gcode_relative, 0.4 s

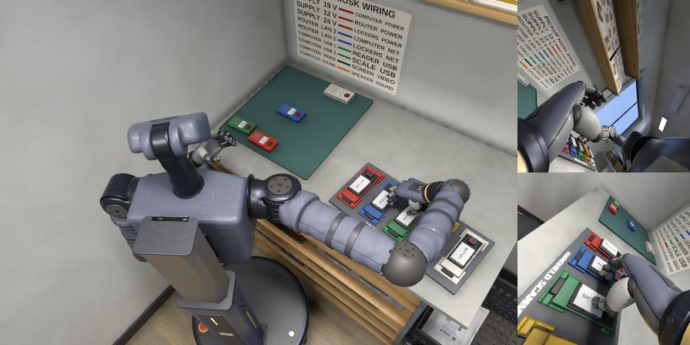R 200 -576 64, 5 5 -100, 65 76 7, 45, tips 15 17 124, 24 76 125, 7 77 125, -10 40 65, -21 39 58. L 269 -23 281, -52 -77 38, -85 41 -34, 52, tips 15 -14 124, 21 -80 125, 4 -80 125, -12 -81 122, -27 -83 109. Base. Camera -436 -342 1154, 57 18 -80, 10 -98 -15

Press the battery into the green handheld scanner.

T1 G91 G1 X0.1 Y1.0 Z-16.1 A0.4 B-0.1 C0.0 S45.2
T2 G91 G1 X-0.1 Y0.3 Z0.0
